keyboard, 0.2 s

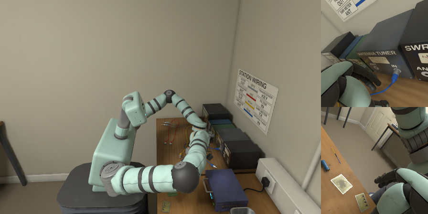R 88 653 601, 6 98 -16, -93 0 -36, 81, tips 13 -10 103, 18 89 104, 3 90 105. L 300 721 959, 16 98 -8, -55 2 -84, 27, tips 13 -20 104, 20 -59 105, 6 -60 105. Base. Camera 822, -2 42 91, 100 4 0

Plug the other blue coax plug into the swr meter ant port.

L> a7 f13 s47 e10 j1
